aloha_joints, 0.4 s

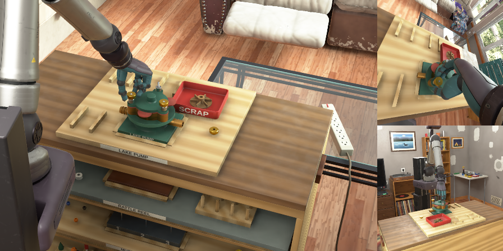R joints 6 24 -18 118 -9 8 25, 494 -178 133, -8 6 -100, 79 -61 -10, 30, tips 15 25 124, 24 69 125, 6 69 125, -10 40 66, -21 40 59. Torso joints 786. Camera -941 -430 1107, 80 5 -60, 9 -100 3
[0.107, 0.416, -0.318, 2.056, -0.153, 0.148, 0.440, 0.31, 0.015, 0.025, 0.124, 0.024, 0.069, 0.125, 0.006, 0.069, 0.125, -0.010, 0.040, 0.066, -0.021, 0.040, 0.059, 0.786]

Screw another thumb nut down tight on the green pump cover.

[0.882, 0.451, 0.441, 2.025, 0.053, 0.169, -0.414, 0.31, 0.015, 0.025, 0.124, 0.024, 0.069, 0.125, 0.006, 0.069, 0.125, -0.010, 0.040, 0.066, -0.021, 0.040, 0.059, 0.787]
